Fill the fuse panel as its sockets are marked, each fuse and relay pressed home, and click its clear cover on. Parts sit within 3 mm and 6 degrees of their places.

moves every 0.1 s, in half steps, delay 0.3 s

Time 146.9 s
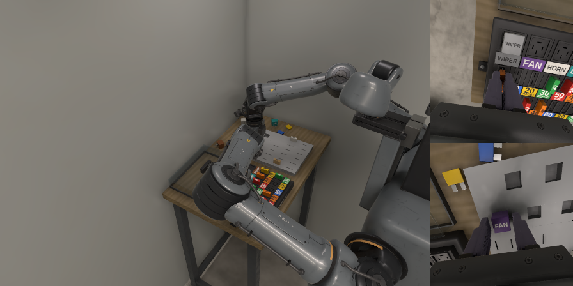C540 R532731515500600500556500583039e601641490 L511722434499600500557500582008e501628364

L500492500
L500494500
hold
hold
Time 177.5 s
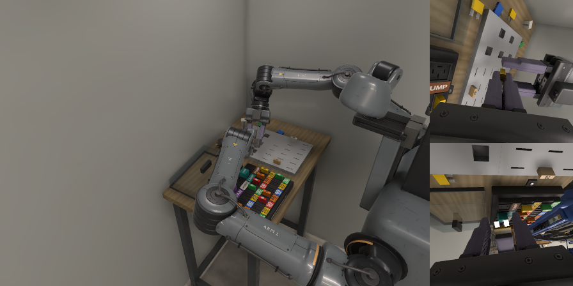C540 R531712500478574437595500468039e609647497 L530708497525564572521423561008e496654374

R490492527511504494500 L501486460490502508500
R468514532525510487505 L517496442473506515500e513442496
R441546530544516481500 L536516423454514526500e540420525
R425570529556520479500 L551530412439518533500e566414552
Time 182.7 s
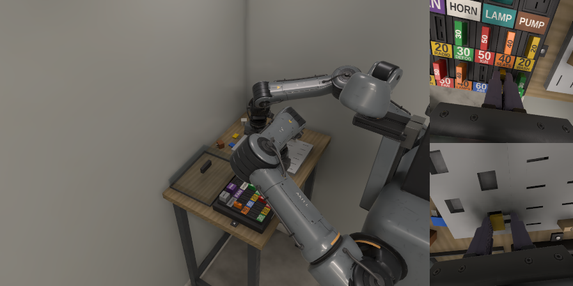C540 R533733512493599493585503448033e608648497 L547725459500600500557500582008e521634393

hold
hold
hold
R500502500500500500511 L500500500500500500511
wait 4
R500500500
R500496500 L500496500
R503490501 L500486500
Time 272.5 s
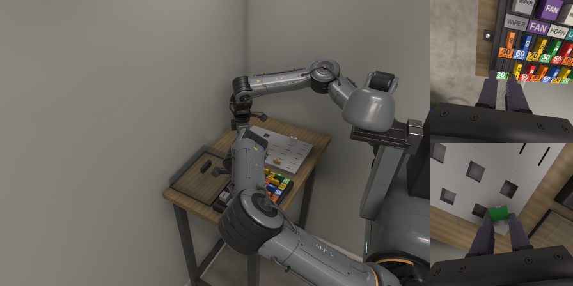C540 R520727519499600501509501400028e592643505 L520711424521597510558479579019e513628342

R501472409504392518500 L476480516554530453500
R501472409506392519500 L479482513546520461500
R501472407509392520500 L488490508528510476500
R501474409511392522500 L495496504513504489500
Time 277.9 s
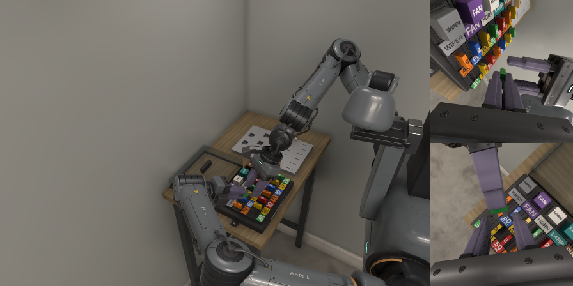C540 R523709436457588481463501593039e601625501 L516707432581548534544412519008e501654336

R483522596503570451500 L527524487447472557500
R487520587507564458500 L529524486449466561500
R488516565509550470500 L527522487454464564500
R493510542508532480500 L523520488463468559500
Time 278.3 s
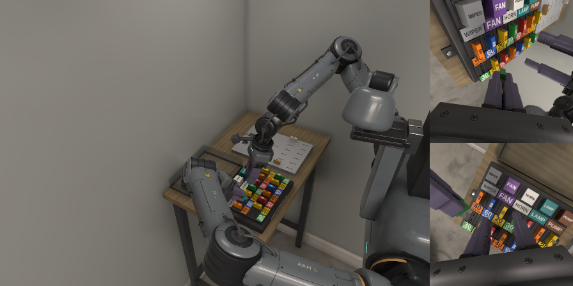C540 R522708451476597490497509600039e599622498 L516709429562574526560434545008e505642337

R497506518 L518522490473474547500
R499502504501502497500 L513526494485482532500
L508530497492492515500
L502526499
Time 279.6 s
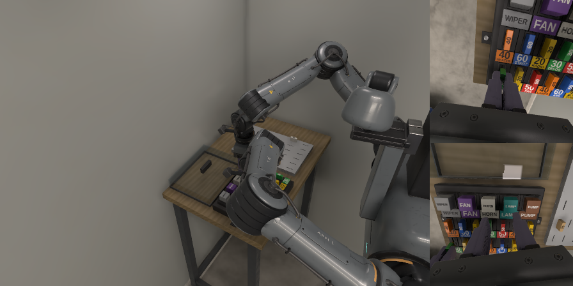C540 R519712466500600500537500593039e587622491 L524721425501600499557500582008e518628355

L498510501
L500514500
L502514499
L500512500
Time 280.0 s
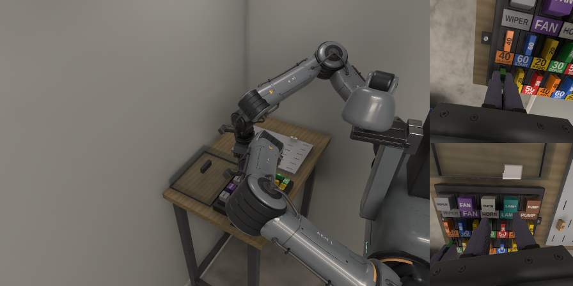C540 R519712466500600500537500593039e587622491 L523722425501600499557500582008e517628355

hold
L500506500
hold
hold
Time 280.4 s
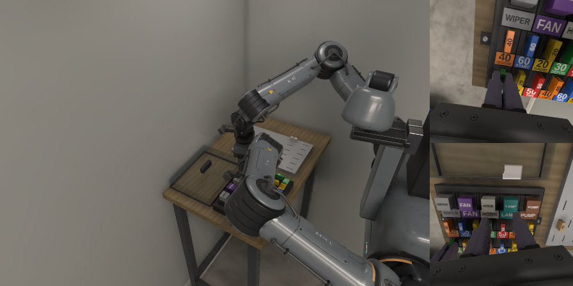C540 R519712466500600500537500593039e587622491 L524724425501600499557500582008e517630355

L500510500
L500516500
L500524500e499506504
L500530500
L500524500
hold
L500518500
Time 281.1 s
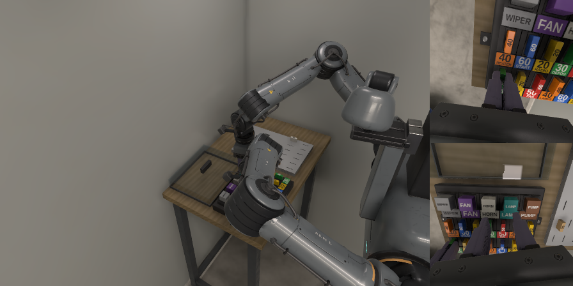C540 R519712466500600500537500593039e587622491 L524725425501600499557500582008e517630356

L500510500
L500504500
L500496500
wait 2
L500500500500500500500
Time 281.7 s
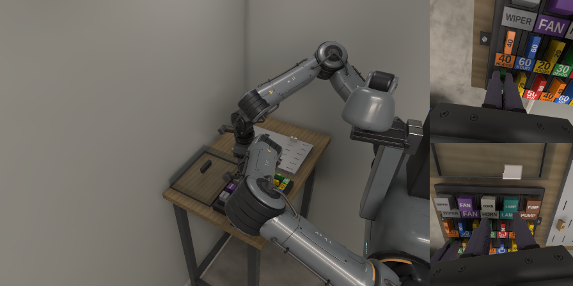C540 R519712466500600500537500593039e587623491 L524726425501600499557500582008e517630356

hold
hold
hold
L500500500500500500511
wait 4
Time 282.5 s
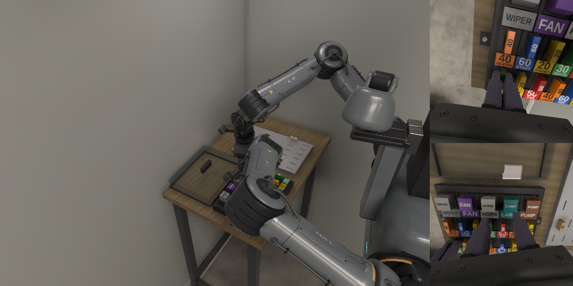C540 R519712466500600500537500593039e587622491 L524726425501600499557500582008e517630356

hold
R498500501500504500495 L500496500
R492500503500512500500 L500484500
R480502509500528500500 L498472494
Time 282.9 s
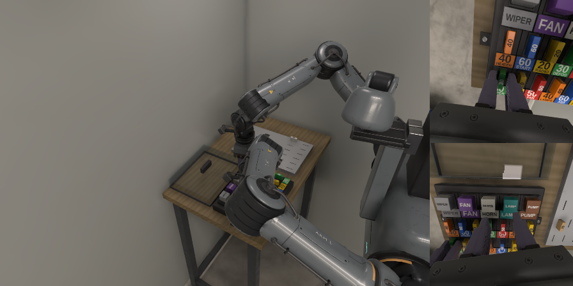C540 R519712466500600500537500593039e587622491 L524726425501600499557500582019e517630356

R460506518500556500500 L492462482
R439506526500582500500 L482460460
R426506531501598502500 L470468430
R420508533501608502500 L463476409
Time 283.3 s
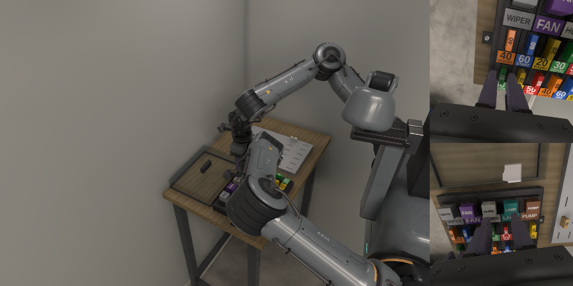C540 R517712467500600500548500588034e586623490 L524722425501600499557500582019e517628354

R420510533500612500500e437526449 L462482403
R420508533500608500500e435526437 L466486416
R425506533502604499500e434540434 L480490446
R436508530502590499500e439540432 L491494472
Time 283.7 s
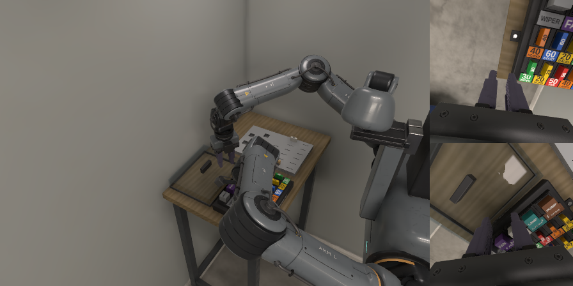C540 R500714475500600499597500524034e575631486 L517714408501600500557500582019e514624339

R454504521503562501500e456530443
R473500513501538502500e475520464
R487500506e491506484
hold
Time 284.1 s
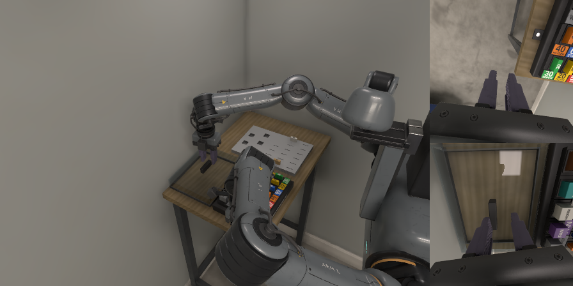C540 R485715481501600500589499454034e560638471 L512712397501600499557500582019e513622326

hold
hold
hold
R500504500
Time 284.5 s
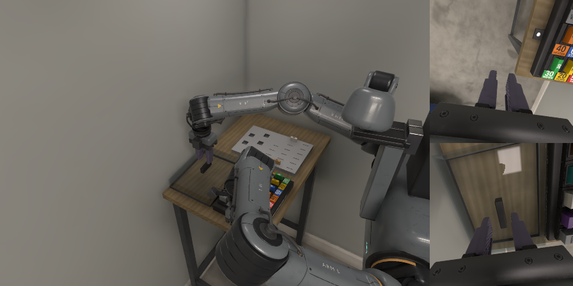C540 R482715483500600500583500444034e557640466 L512712398501600499557500582019e513622326

R500510500
R500522500
R501532502
R500536500
R500534500
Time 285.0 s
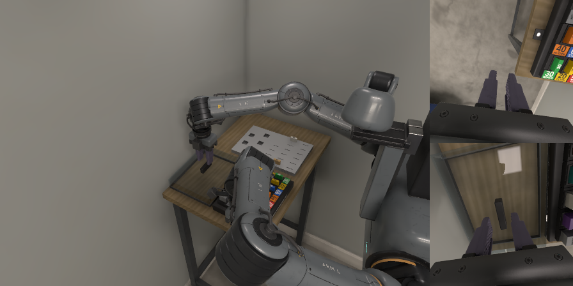C540 R482717482500600500583500444034e557641466 L512713398501600499557500582019e513622326

R500524500
R501514502
R500506500
hold
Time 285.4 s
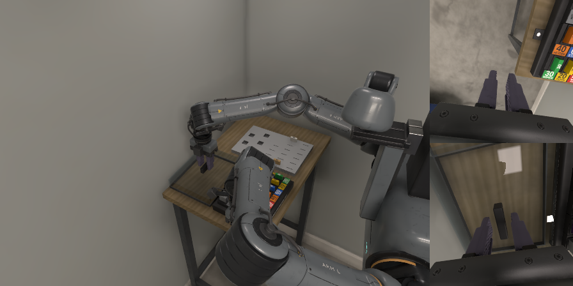C540 R482724483500600500583500444034e557644469 L513713398501600499557500582019e513622326

R499500498500502500466
hold
hold
hold
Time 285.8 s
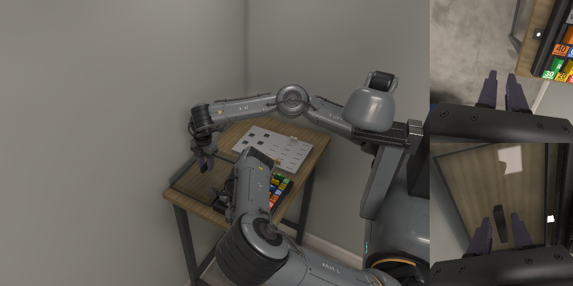C540 R482726483500600500583500444034e557645469 L512713398501600499557500582019e513622326

hold
hold
hold
hold
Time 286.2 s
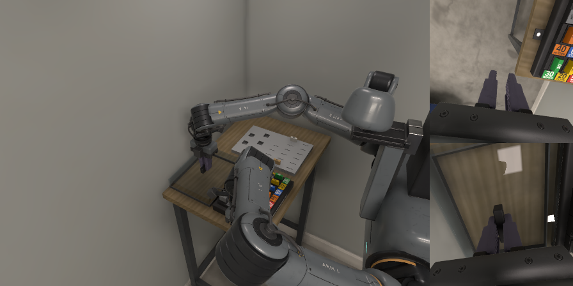C540 R482726483500600500583500444014e557645469 L513713398501600499557500582019e513622326

R500488500
R500474500
R498452501
R500434500
R509426495
R523434486
R549450471e552438544 L500500500
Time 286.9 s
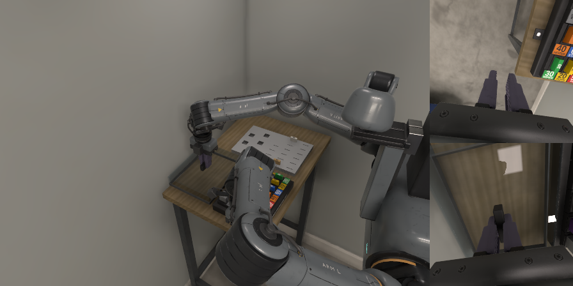C540 R482720482500600500583500444014e557643468 L513713398501600499557500582019e513622326

R575458454e575432568
R594458439e588430563
R603458430e592430548
R608460426e589434532
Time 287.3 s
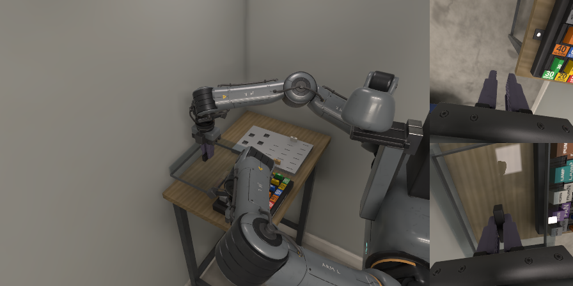C540 R488706479500600500583500444014e563632471 L512712397501600499557500582019e513622326

R607464429e582446524
R594482439e563472525
R577504451e542494526
R547530470e516510522
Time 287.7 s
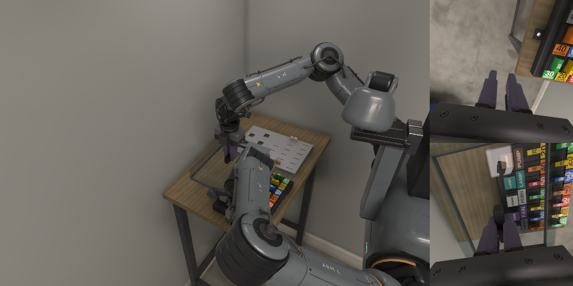C540 R507698466499600500583501444014e583617482 L512712397501600499557500582019e513622326

R522546484e497518518
R506546494e489520512
R500534500e490516508
R500518500e495508504
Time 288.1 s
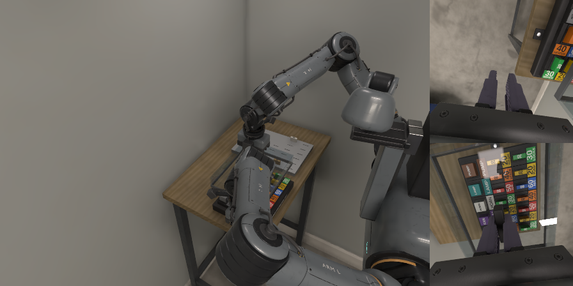C540 R526698454499600500583501444014e593614487 L513713397501600499557500582019e513622326

R500506500
hold
hold
hold
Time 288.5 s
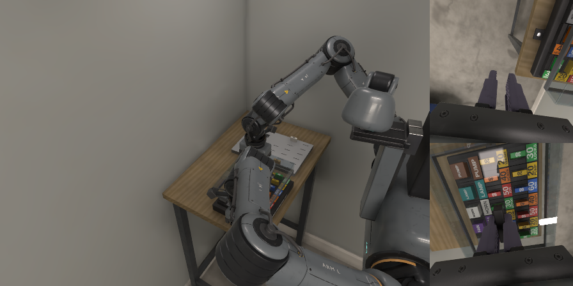C540 R527706453500600500583500444014e591618489 L512713397501600499557500582019e513622326

hold
R498502501
R498508501
R500518500
R499526498
R497528499
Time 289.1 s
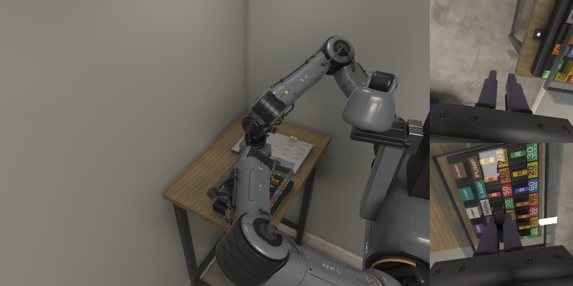C540 R527706453500600500583500444014e591618489 L512713397501600499557500582019e513622326

R500526500
R500524500
R500522500
R500520500
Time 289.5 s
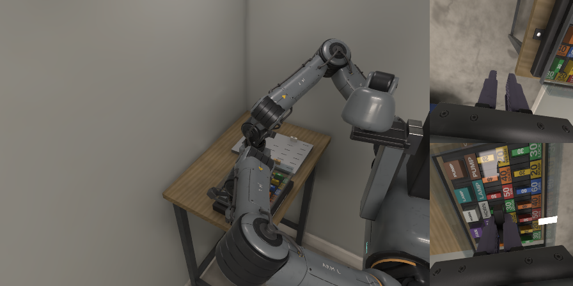C540 R527712453500600500583500444014e589620490 L512713397501600499557500582019e513622326

R500516500
R500510500
R500506500
hold
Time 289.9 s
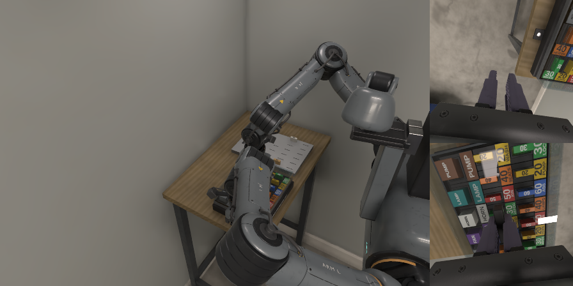C540 R527717453500600500583500444014e587623491 L512713397501600499557500582019e513622326

hold
R500512500
R500518500
R500526500e493506498
R499532498
R499534498
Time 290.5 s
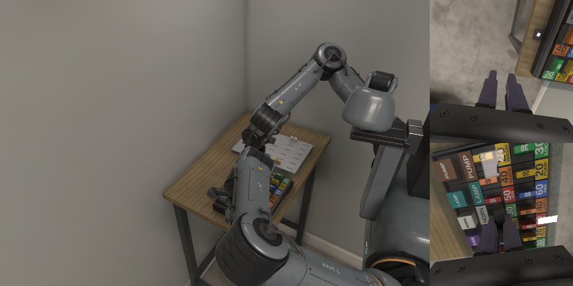C540 R527718453500600500583500444014e587624491 L512713398501600499557500582019e513622326

hold
R499524498
R499516498
R499506498
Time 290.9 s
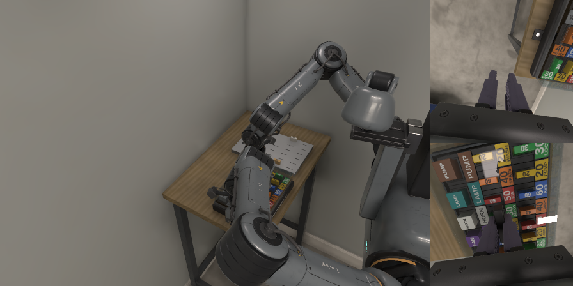C540 R527718453500600500583500444014e587623491 L512713398501600499557500582019e513622326

R497496499
hold
R497494499
hold
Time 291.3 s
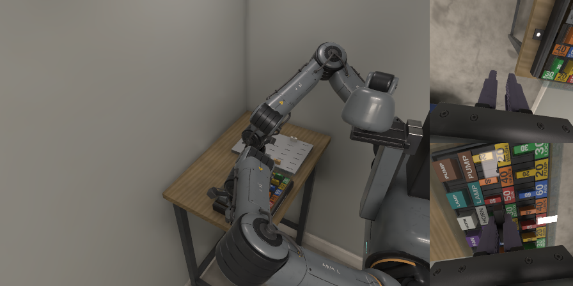C540 R527718453500600500583500444014e587623491 L512713398501600499557500582019e513622326

hold
R500498500
hold
hold
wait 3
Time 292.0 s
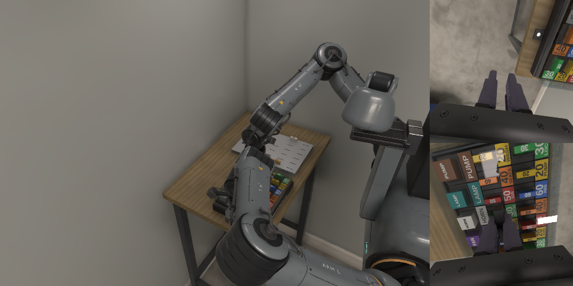C540 R527718453500600500583500444014e587623491 L512712397501600499557500582019e513622326

hold
hold
R500500500500500500511
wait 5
R500498500
R500488500
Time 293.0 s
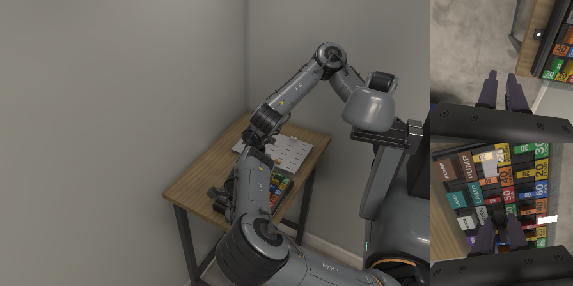C540 R527718453500600500583500444025e587623491 L512712398501600499557500582019e513622326

R499474496
R504460488
R514452472500500500540
R529450442500500500540
R541452415500500500540e506466473
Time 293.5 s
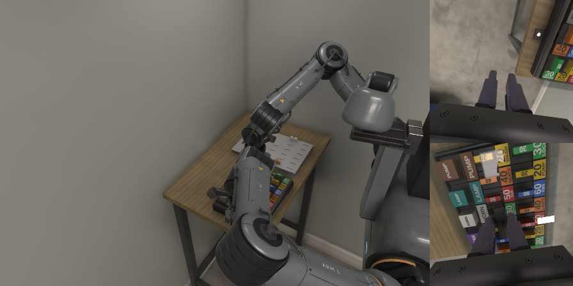C540 R527716453500600500583500444025e588622491 L512713397501600499557500582019e513622326

R550452397500500500540e501462464
R554448389499500498540e497464459
R556448389499500498530e495466453
R555450391e494468451
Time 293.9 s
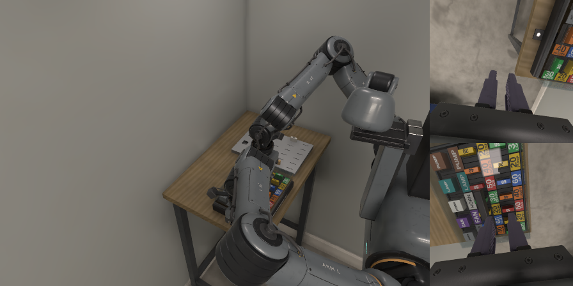C540 R531705443499600500583501444025e590616487 L512712398501600499557500582019e513622326

R549454400e494470451
R539462415
R524476446
R513488475
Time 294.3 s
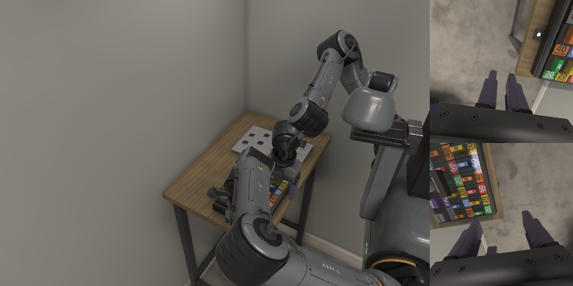C540 R545693416499600500583501444070e589608477 L512713398501600499557500582019e513622326

R506496492
hold
R497500499
hold
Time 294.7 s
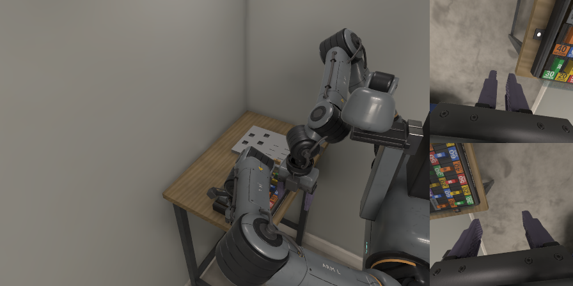C540 R551687404500600500583500444070e588604470 L512713397501600499557500582019e513622326

R500500500
hold
hold
hold
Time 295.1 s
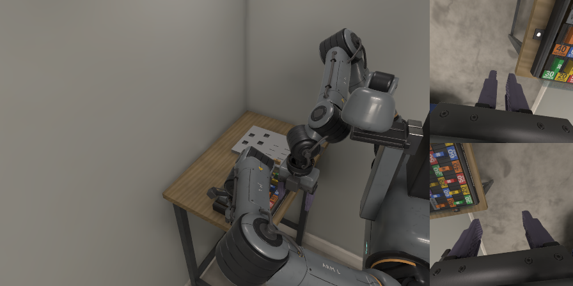C540 R551687403500600500583500444070e588604470 L512712398501600499557500582019e513622326

hold
hold
hold
hold
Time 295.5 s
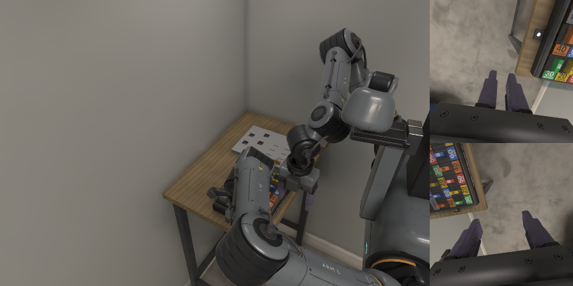C540 R551687403500600500583500444070e588605470 L512713398501600499557500582019e513622326

hold
hold
hold
hold
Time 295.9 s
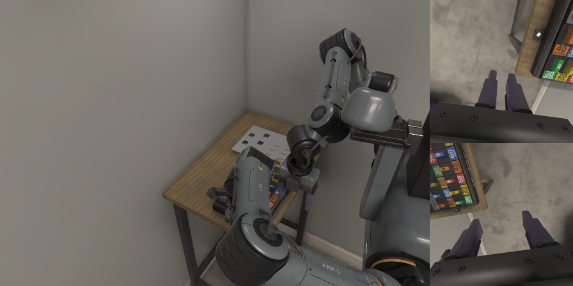C540 R551687403500600500583500444070e588605470 L512713398501600499557500582019e513622326

done
